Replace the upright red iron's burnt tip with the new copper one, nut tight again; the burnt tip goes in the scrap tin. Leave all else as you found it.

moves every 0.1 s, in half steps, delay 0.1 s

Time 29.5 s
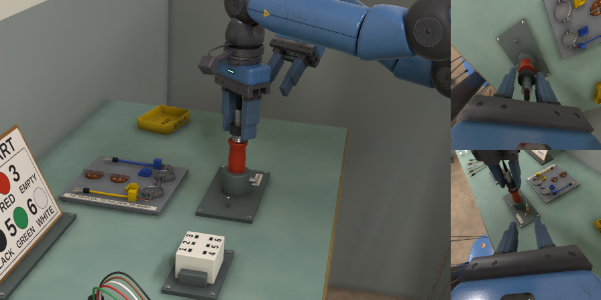C523 R528607577455564438419499558036e612590561 L512616540500600500455500590042e579554496

L500500500500604500500
L500498500500596500500
L500498500500560500500
L500500500500522500500
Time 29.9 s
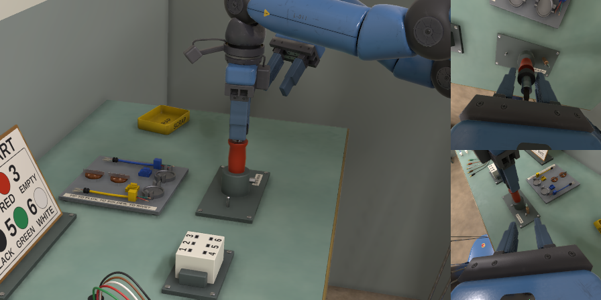C523 R528607577455564438419499558036e612590561 L512616540500600500526500597042e579553496

hold
hold
L500498500500496500460
L500498500500490500460
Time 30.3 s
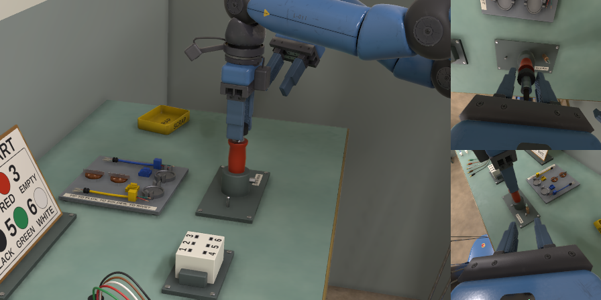C523 R528607577455564438419499558036e612590561 L512616540500600500530500595042e579553496

L500500500500476500460
L500500500500458500500
L500500498500432500468
L500498498500408500500
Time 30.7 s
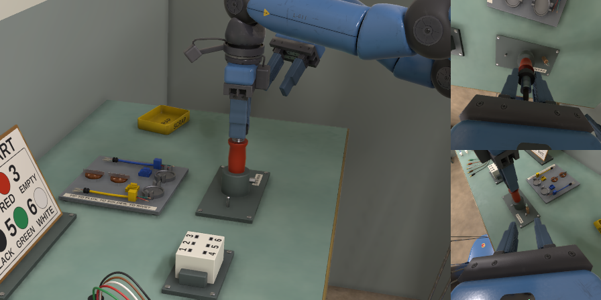C523 R529607577455564438419499558036e612590561 L512616540500600500505500600031e578553496

L500498498500398500500
L500498498500396500500
L500498498500396500500
L500498498500394500500
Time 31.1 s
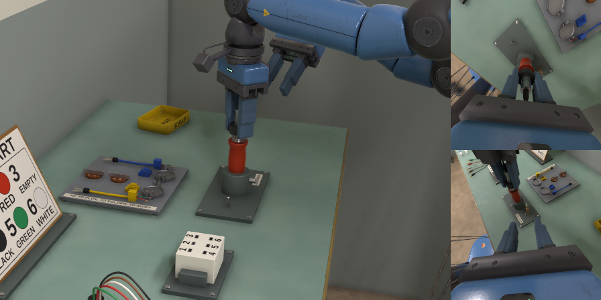C523 R528607577455564438419500558036e612590561 L512616540500600500434500576031e579553496

L501498496500394500500
L501498496500396500500
L501498496500396500500
L501498496500394500500
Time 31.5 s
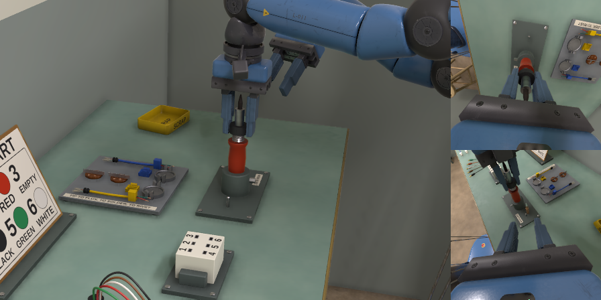C523 R528607577455564438419500558036e612590561 L512616540500600500400500506031e579553496

L503498497498396500500
L503498497498396500500
L503498497500396500500
L503498497500396500500
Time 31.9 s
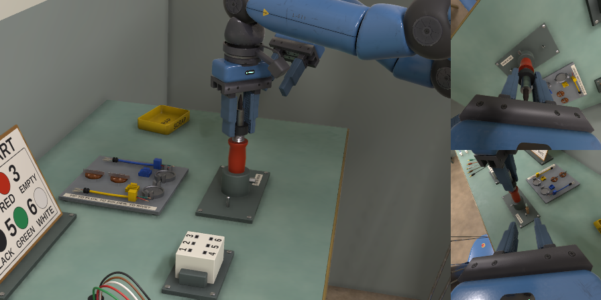C523 R528607577455564438419500558036e612590561 L511616540500600500420500440031e578553496

L503498497498396500500
L503496497498396500500
L505496497500394500500
L505496497500396500500
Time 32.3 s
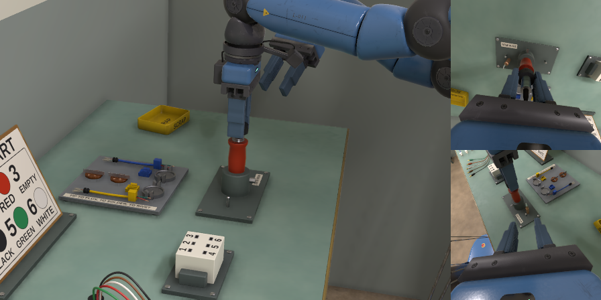C523 R528607577455564438419500558036e612590561 L511615540500600500496500400031e579554496

L505496497499396498500
L504496499500396498500
L504496499500396500500
L504496499500396500500
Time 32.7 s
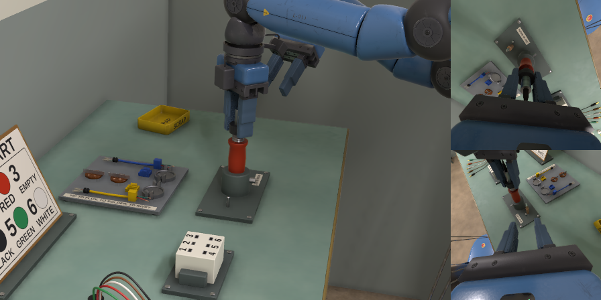C523 R528607577455564438419500558036e612590561 L511615540500600500569500427031e579554496

L504496499500396500500
L502496499500396500500
L502498499500394498500
L502500500500396500500
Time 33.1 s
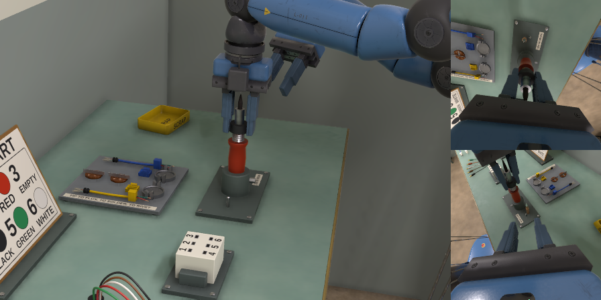C523 R529607577455564438419499558036e612590561 L512615540500600500600500498031e579554496

L500500500500396500500
L500498500500402500500
L500498500500440500500
L500498500500480500500
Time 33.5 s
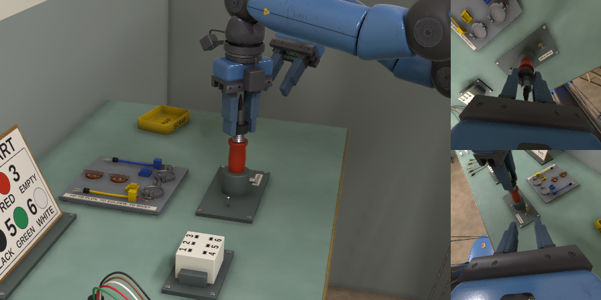C523 R528607577455564438419500558036e612590561 L512615540500600500579500561031e579554496

hold
hold
L500500500500500500510
L500500500500500500507
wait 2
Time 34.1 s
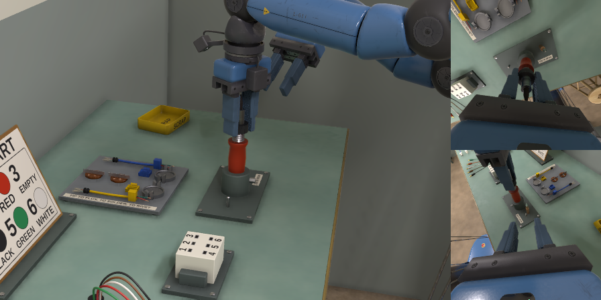C523 R528607577455564438419499558036e612590561 L512615540500600500573500568037e579553496

hold
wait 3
L502490500
L502480500
L500478500
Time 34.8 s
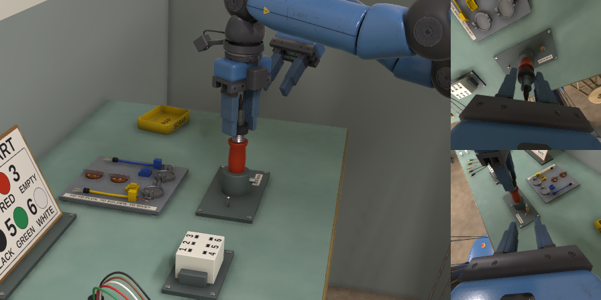C523 R528607577455564438419499558036e612590561 L512613540500600500573500568038e579554496

L500482500
L500488500
hold
hold
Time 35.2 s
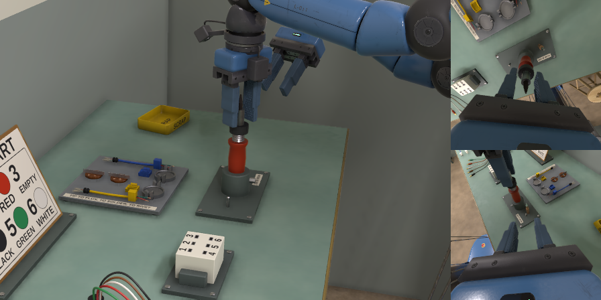C523 R529607577455564438419499558036e612590561 L512610540500600500573500568038e579553496

hold
L500500500500500500462
hold
hold
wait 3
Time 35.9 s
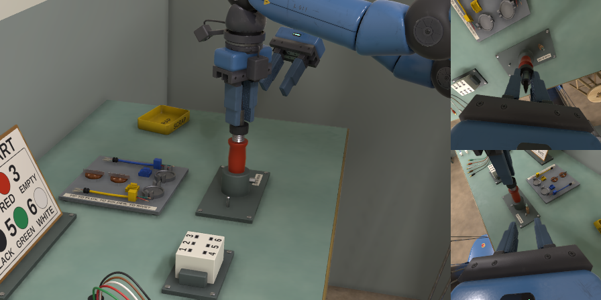C523 R528607577455564438419499558036e612590561 L512610540500600500573500568016e579553496

hold
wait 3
L500490500
L500480500
L500470500
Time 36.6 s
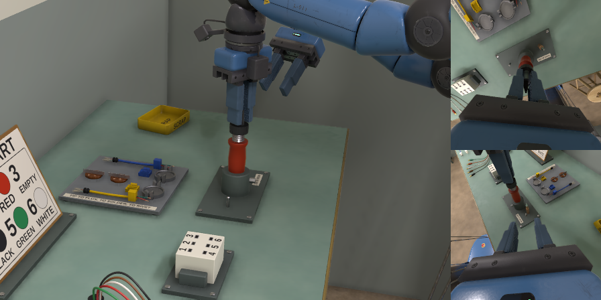C523 R528607577455564438419499558036e612590561 L512609540500600500573500568015e579553496

R499500498 L502462500
R496500484 L500446500
R492502467 L500436498
R483504444 L497432495
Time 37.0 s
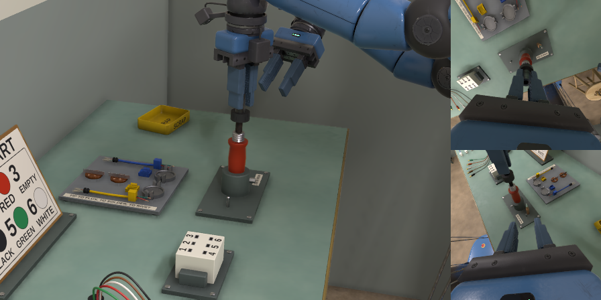C523 R528607575455564438419500558036e613590560 L512599540500600500573500568015e578552497

R475504426 L493436486500498500500
R472506415498500500500 L478460455500494500500
R471508410 L463488425498490500500
R467506418 L456500411498486500500
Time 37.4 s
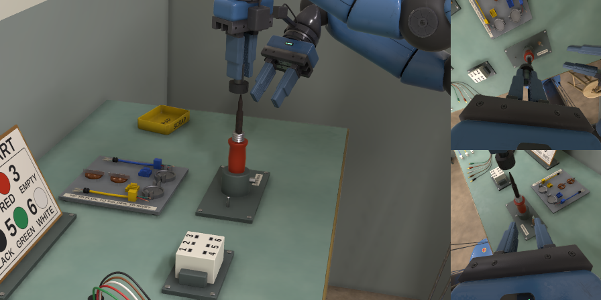C523 R523609561456564438419500558036e616590559 L509588536500600500572500569015e575550495

R468506430 L453502406500486500500
R470504447500502500500 L453504406500488500500
R474504463 L453504408500488500500
R480502472 L456502411500488502500
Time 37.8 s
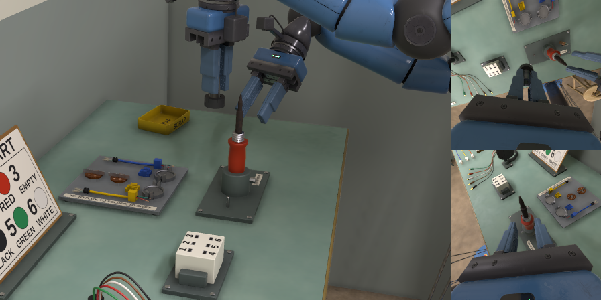C523 R516610545456565438419500558036e617590559 L499589515500600500565500576015e570550485

R483502477 L461500418500488502500
R491502485 L470500439500490500500
L479500460500494500500
L490500481
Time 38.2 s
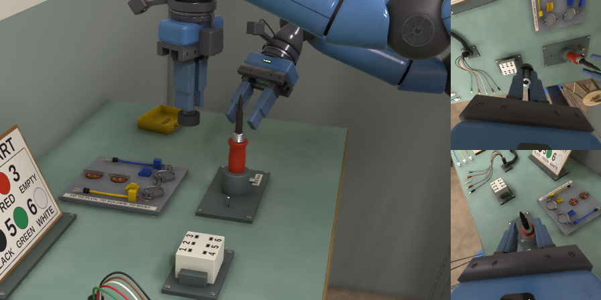C523 R512611540455564438419500559036e615590560 L490589498500600500558500582015e566548477

L497498495
hold
R500498500
hold
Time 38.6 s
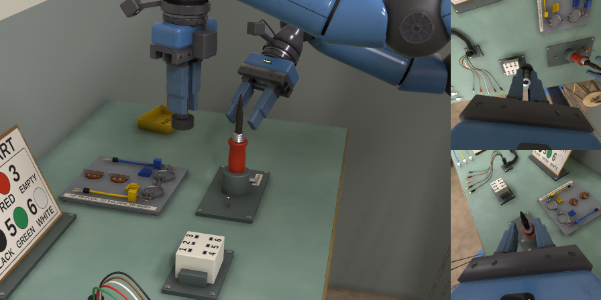C523 R512611541455564438419500559036e615590560 L489589495500600500557500582015e565547476

hold
hold
R500498502
hold
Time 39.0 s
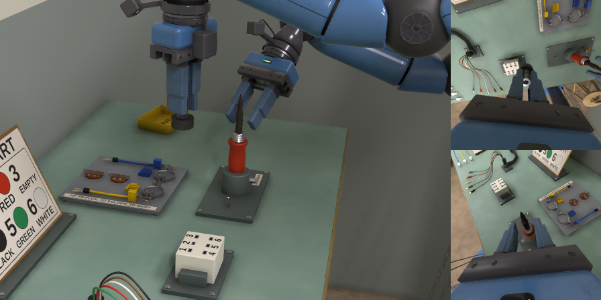C523 R512611540455564438419500559036e615590560 L489589495500600500557500582015e565547476

R500500500
hold
hold
R500498500500500500464
hold
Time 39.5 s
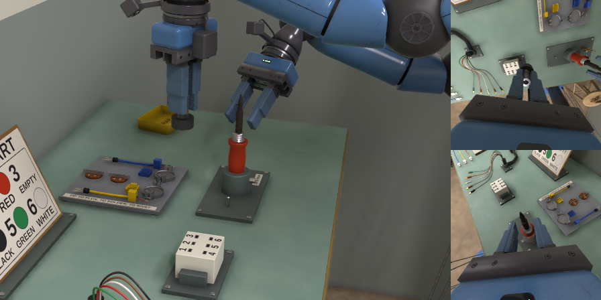C523 R512611540455564438419500559036e615590560 L489589495500600500557500582015e565547476

hold
R500500500
hold
hold
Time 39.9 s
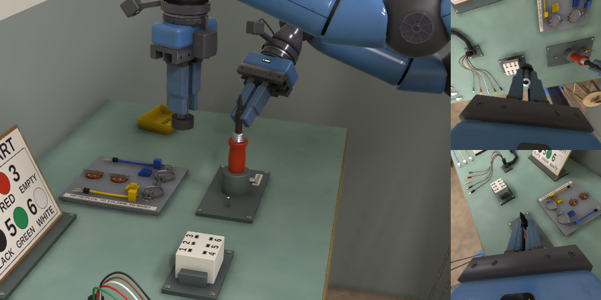C523 R512611541455564438419500559011e615590560 L489589495500600500557500582015e565547476

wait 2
R500488500
R500472500
R500456500
R500448502
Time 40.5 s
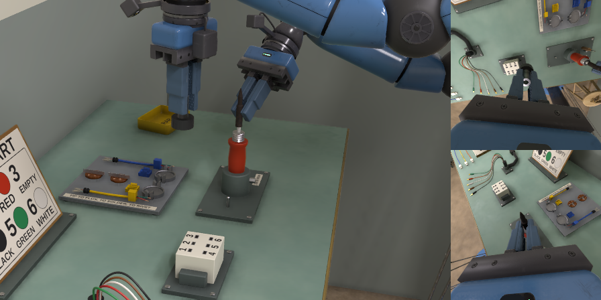C523 R512605541455564438419500559011e613590560 L489589495500600500557500582015e565547476

R495454513506500501500
R487468526514500501500
R477494544524502502500
R468516560532502502500
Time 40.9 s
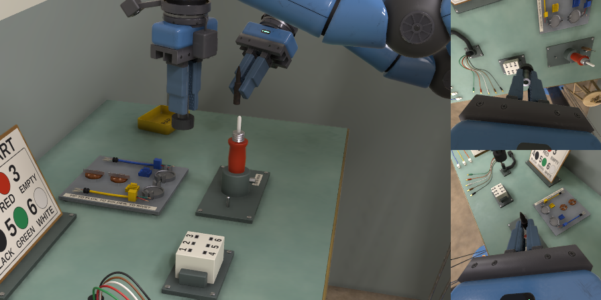C523 R509599546454570445419493559011e607589562 L489589495500600500557500582015e565547476

R465526565536502503500
R467526566537500501500
R469524565537498499500
R469524565535496499500
